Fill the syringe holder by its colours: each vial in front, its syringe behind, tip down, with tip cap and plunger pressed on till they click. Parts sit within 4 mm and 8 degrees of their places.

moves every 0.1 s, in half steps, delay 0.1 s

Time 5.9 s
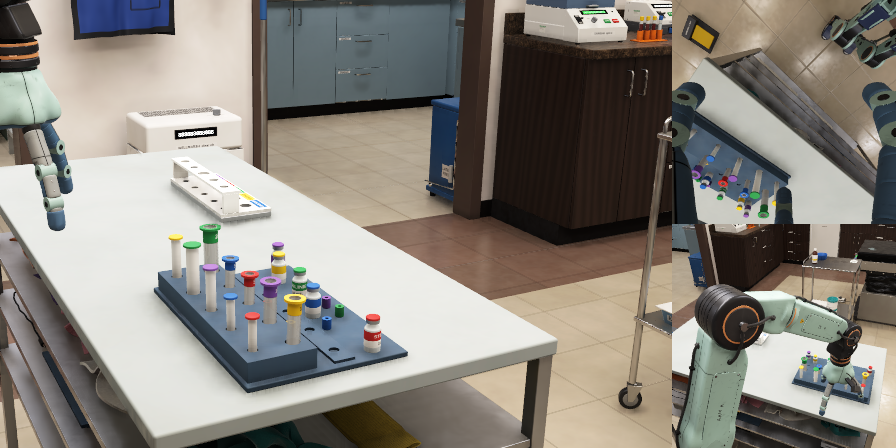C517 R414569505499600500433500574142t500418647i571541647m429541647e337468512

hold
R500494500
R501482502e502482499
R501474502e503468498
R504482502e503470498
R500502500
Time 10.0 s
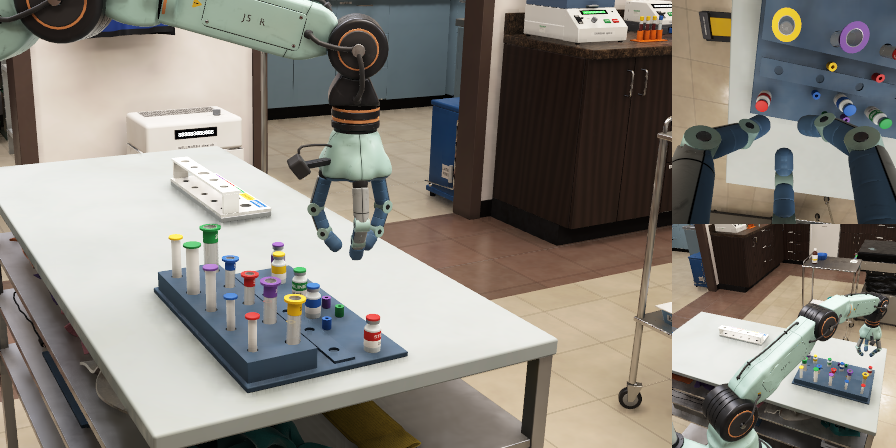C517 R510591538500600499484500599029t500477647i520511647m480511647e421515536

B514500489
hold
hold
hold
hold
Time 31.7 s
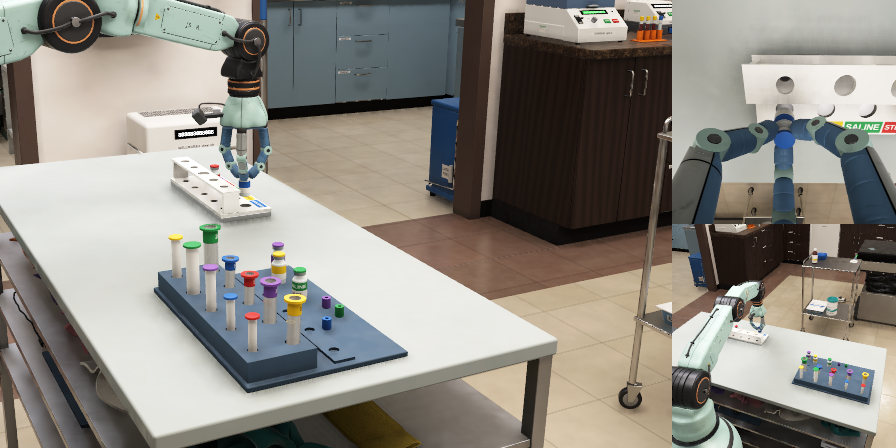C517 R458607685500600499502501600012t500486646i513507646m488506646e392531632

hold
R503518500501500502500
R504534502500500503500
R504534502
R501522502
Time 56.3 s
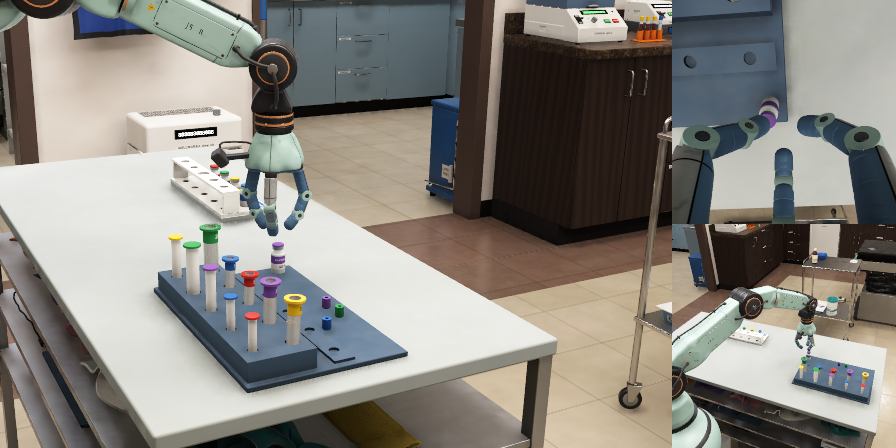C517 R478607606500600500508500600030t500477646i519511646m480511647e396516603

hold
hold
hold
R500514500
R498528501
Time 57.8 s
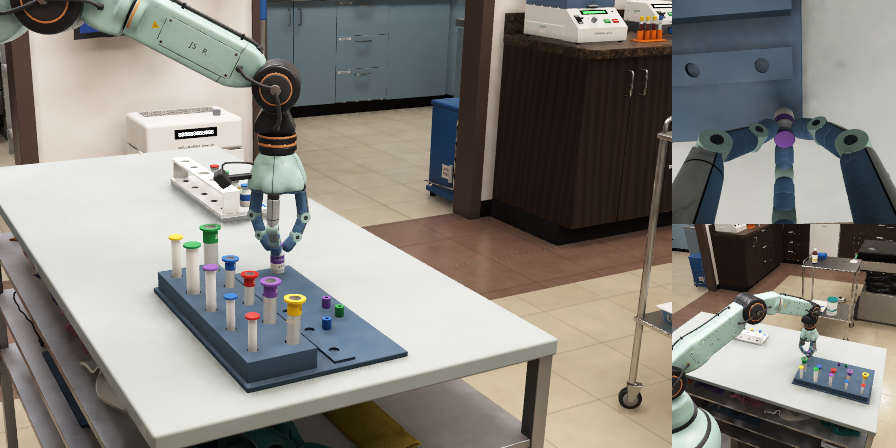C517 R479614603500600500509500600015t500485647i514508647m487508648e398521601

Rt500513493i484491490m516490490
hold
R500496503t500508496i490495495m510494494
R498480511
R493466525i490494495
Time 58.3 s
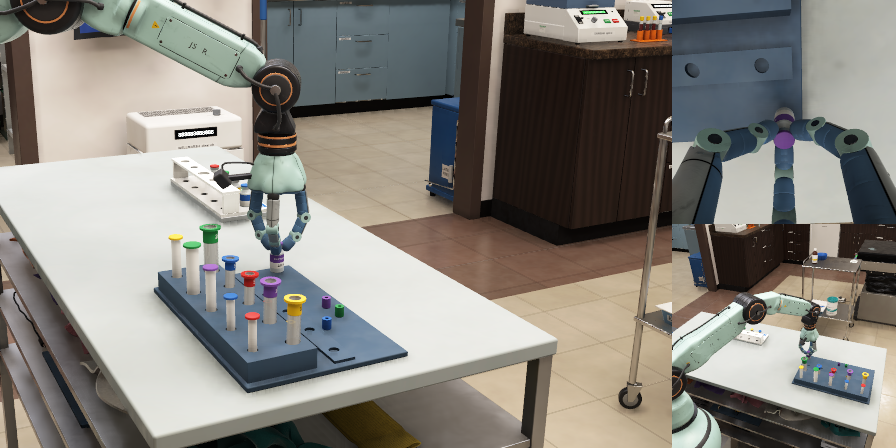C517 R479614603500600500509500600012t500486646i513507646m488507646e398521602

R483464555
R473472585
R469476600500498500500
R466480602
R467482601501498502500
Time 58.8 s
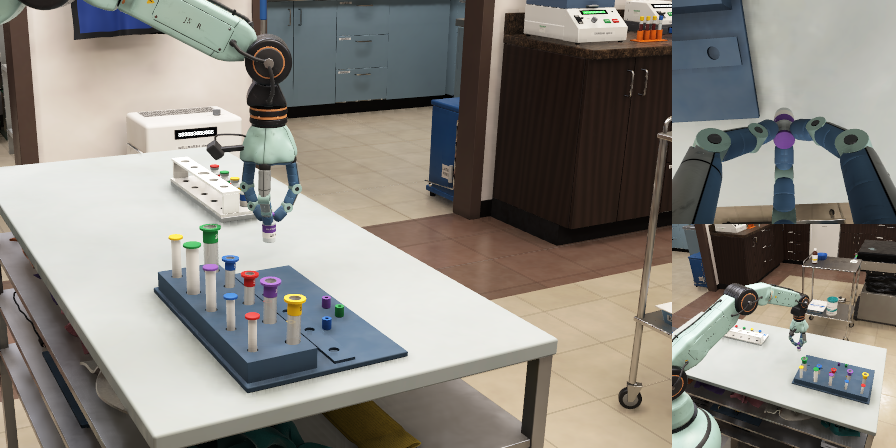C517 R474606620500600499508501600013t500486646i513507646m488507646e394512610

R467484601503496500500
R466486602
R467486601500498500500
R467486601
R469486602500498500500
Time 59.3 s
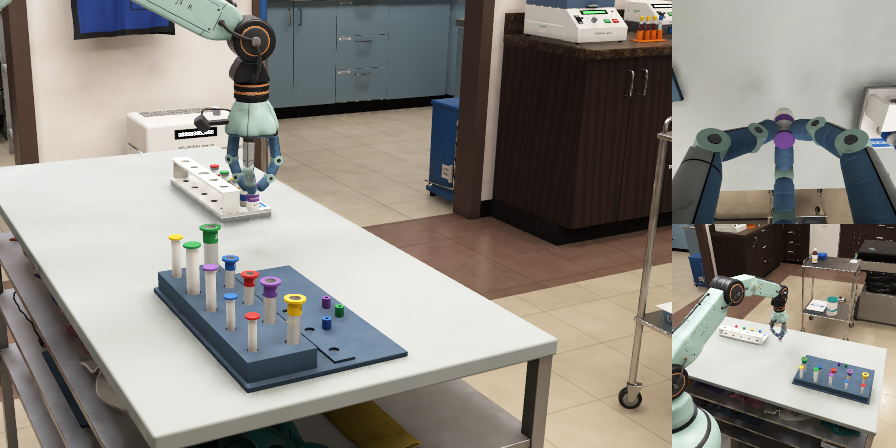C517 R465601648500600500506500600013t500486646i513507646m488507646e388507623

R467486601501496502500
R467488601
R469488600500498500500
R469490600500498500500
R466490602503496500500
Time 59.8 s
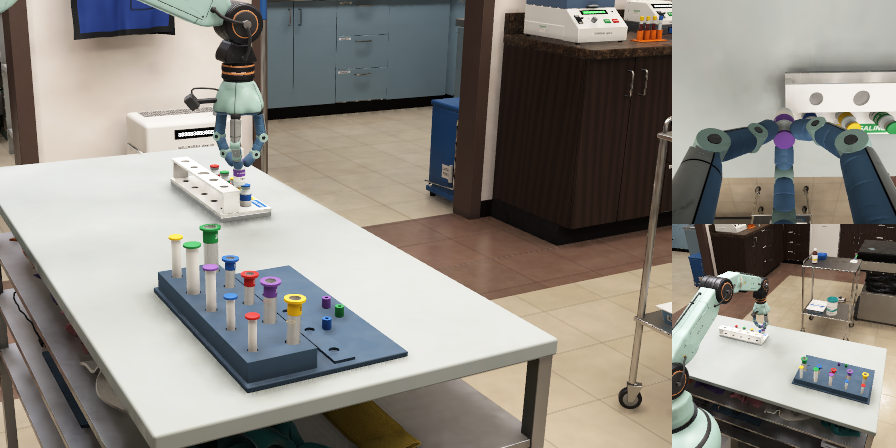C517 R456598676500600499503501600013t500486646i513507646m488507646e383510637

R466492599t500509496i489493494m511493494
R469492597i490494494m510493494
R471498593
R478506571
R484510546t500510495i488493493m512493493
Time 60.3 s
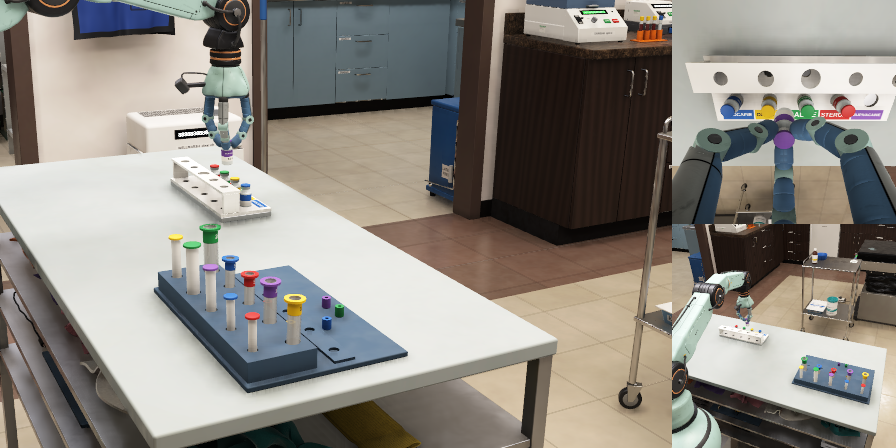C517 R447595704500600500502500600013t500486646i513507646m488507646e380521651

R494506522t500509496i490494495m510494495
hold
R500500500
hold
hold
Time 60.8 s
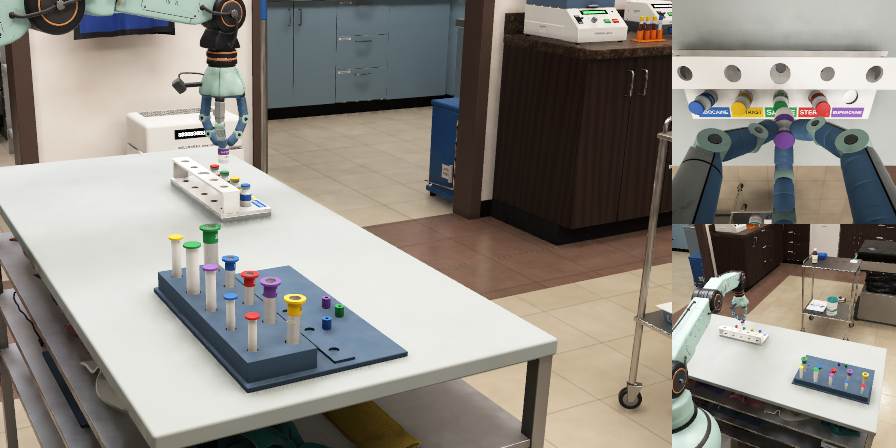C517 R445597710500600500502500600013t500486646i513507646m488507646e379527654

B500504500
B500511500
B500519500
B500525500
B499529500
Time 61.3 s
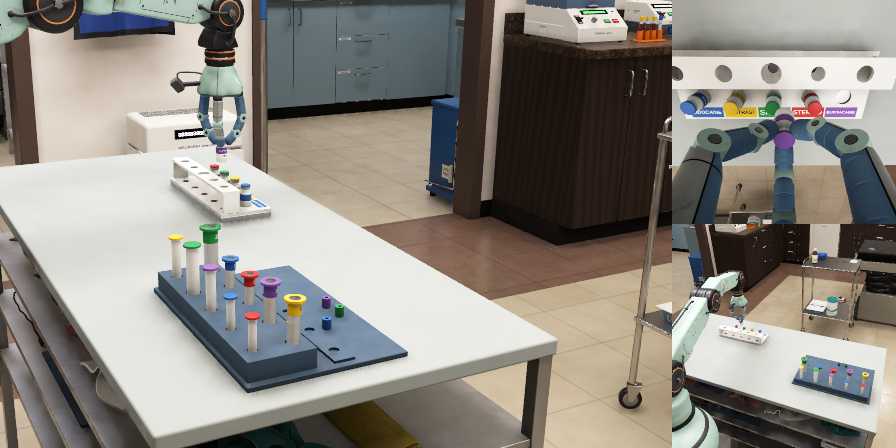C517 R443597714500600501502499600013t500486646i513507646m488507646e377526658

B499531500
B500530500
B500528500
B500523501
B500517501
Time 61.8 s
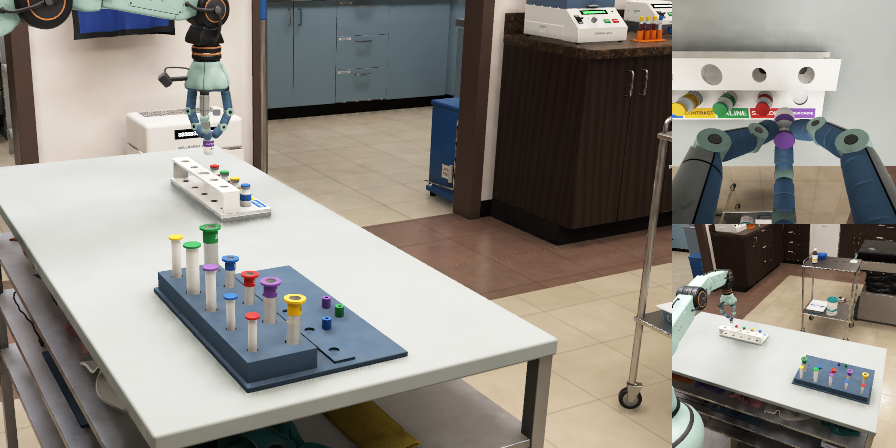C517 R435597728500600500502500600013t500486646i513507646m488507646e369526672

B500510500
hold
hold
R502520496 B500500500
R500542497
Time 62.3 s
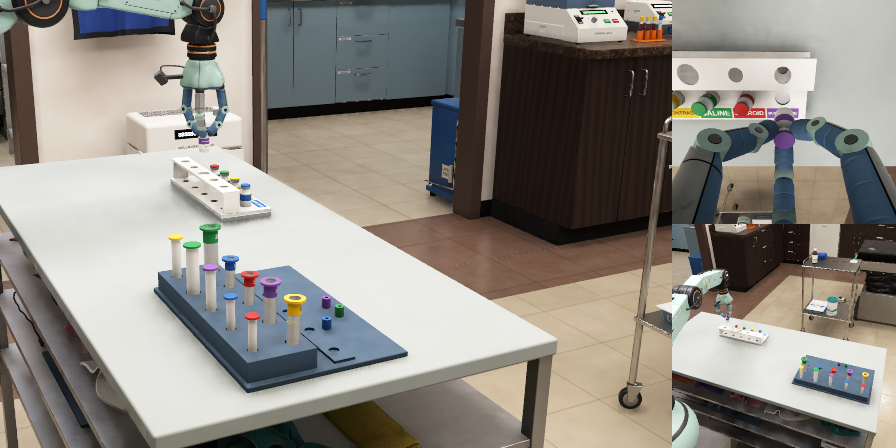C517 R432597733500600500502500600013t500486646i513507646m488507646e366526677

R500548500
R501538502
R502522499
hold
hold
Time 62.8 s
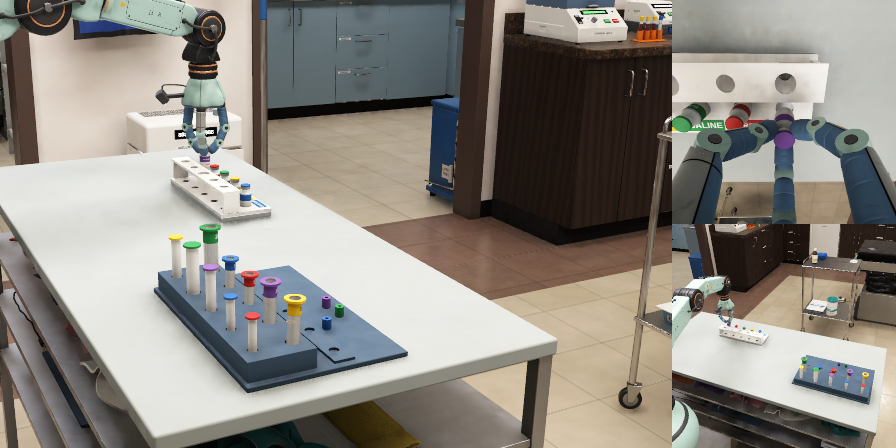C517 R433607733500600500501500600013t500486646i513507646m488507646e367530677

hold
R500518500499500498500
R500534503
R500532503497500500500
R501520502
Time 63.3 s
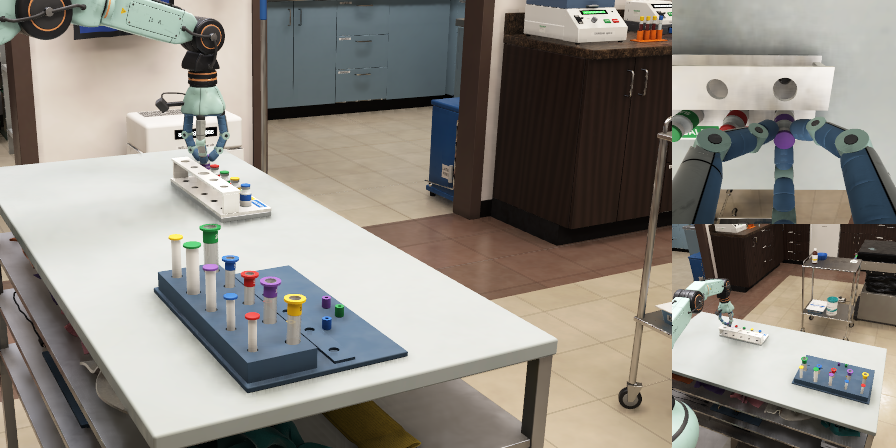C517 R433611733500600499502501600013t500486646i513507646m488507646e367532678

R500512500
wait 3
Rt500504498i495497497m505496497
Rt500501500i499500500m501500500
Rt500498500i502501500m498501500
Rt500496500i503502500m496502500
Rt500496500i503502500
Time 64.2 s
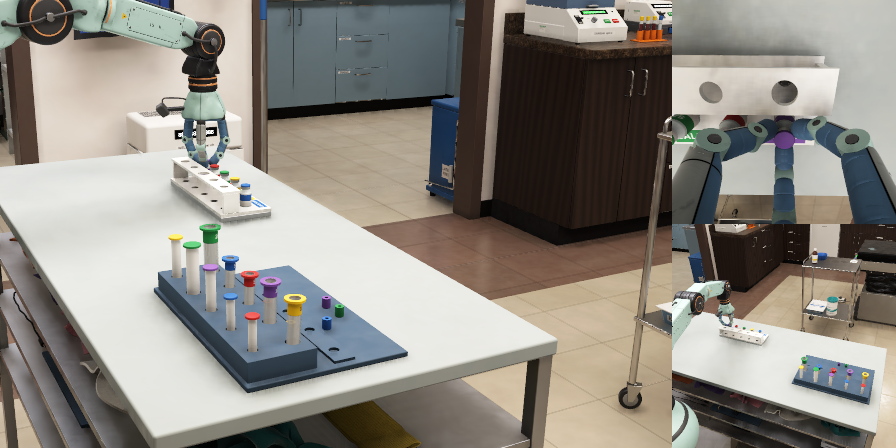C517 R433613733500600499502501600016t500484646i514508646m487508647e367534678

Rt500497500m497502500
Rt500498500
Ri501500500m498501500
Rt500499500i501500500
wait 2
R500476497t500496500i504502500m496502500
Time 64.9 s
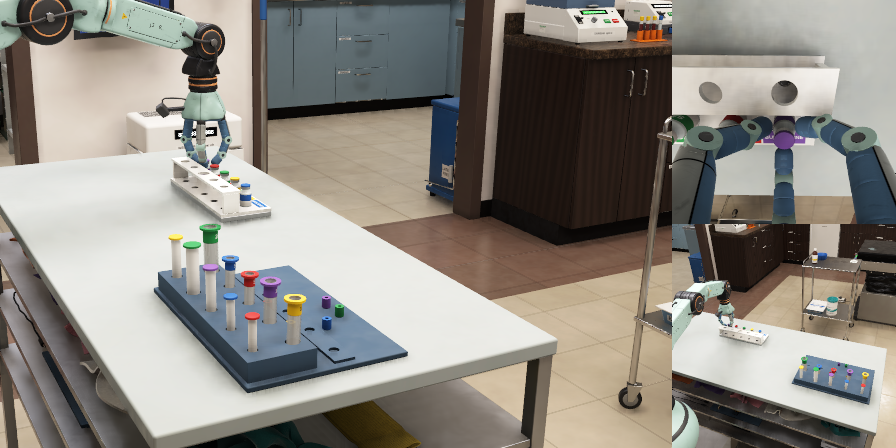C517 R433613733500600499502501600025t500479646i518510646m482510646e367534678

R502454489
R510452456i503502500
R515464419m499501500
R518474403t500499500
R517480398
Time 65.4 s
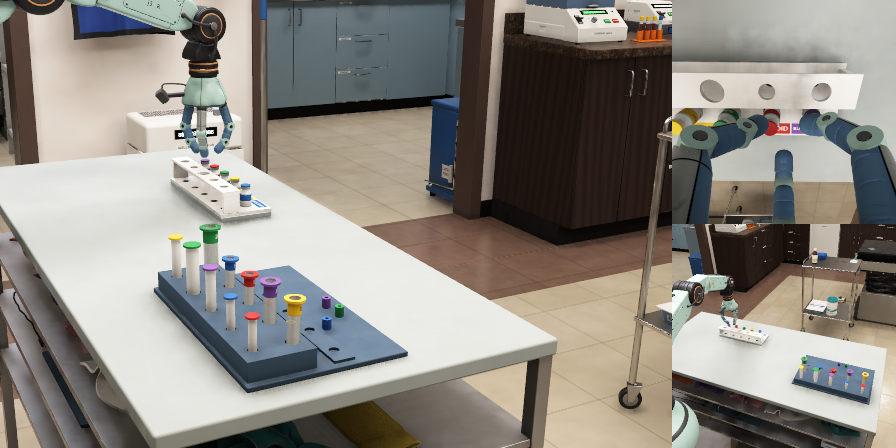C517 R435604721501600499502501600033t500476646i521512646m478512647e368521673

R519486397500502500500
R519488397500504500500
R520488399498504501500
R520488399498504501500
R519492397500504500500
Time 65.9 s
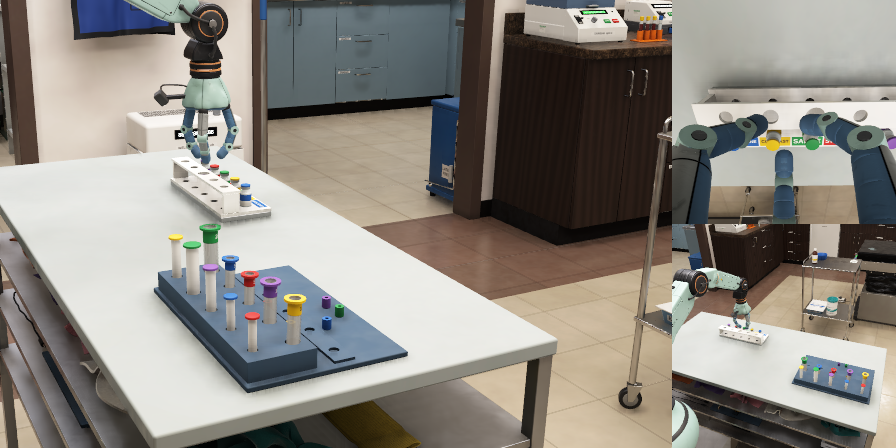C517 R440600693500600500504500600034t500475646i521512646m478512647e369505658

R519492397500504500500
R520490396498504501500
R520492399497504500500
R519494397
R517494395500502500500
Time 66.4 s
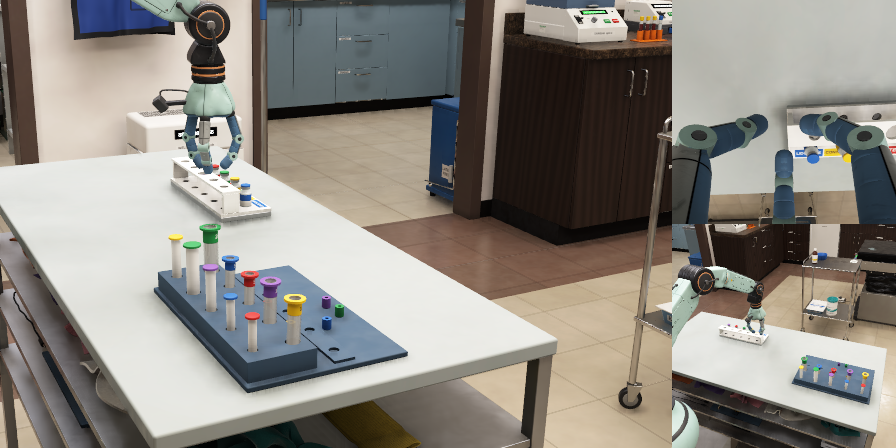C517 R445598664500600499508500600034t500475646i521512646m478513647e370498644

R520492396500504500500
R520492396
R519494397498502501500
R518494400498502501500
R519494397500504500500
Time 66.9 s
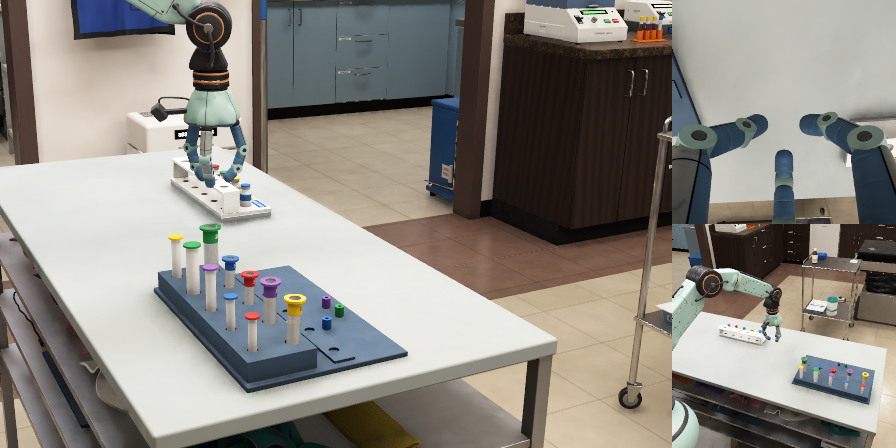C517 R450596635500600500510500600034t500475646i521512646m478513647e372496630

R519494397
R519494397
R520494399497502500500
R520494399497504500500
R520494399500504500500
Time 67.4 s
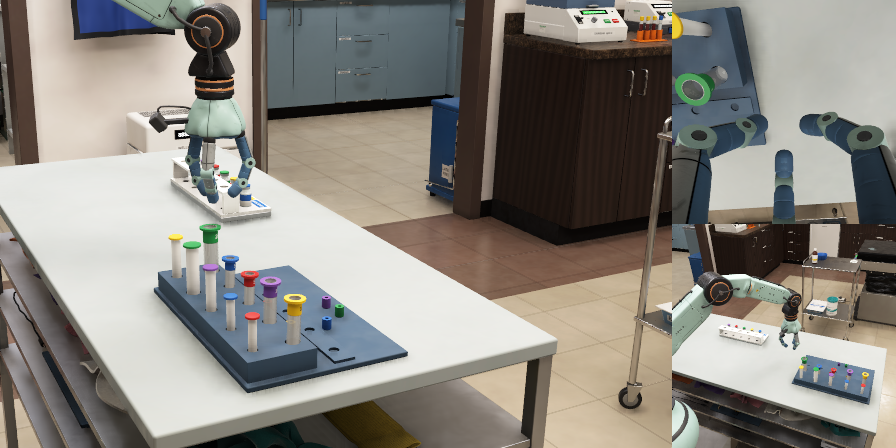C517 R455594607500600500512500599034t500475646i521512646m478513647e375499617

R520494399
R516494407500502500500
R513496426
R509496448499502498500
R504498475
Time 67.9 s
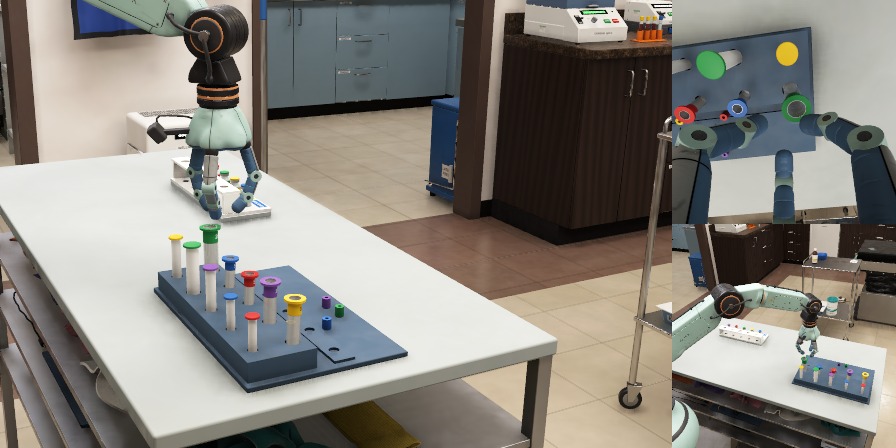C517 R459593583499600501515499599034t500475646i521512646m478513647e378507604

hold
hold
R501500502
hold
B500496500
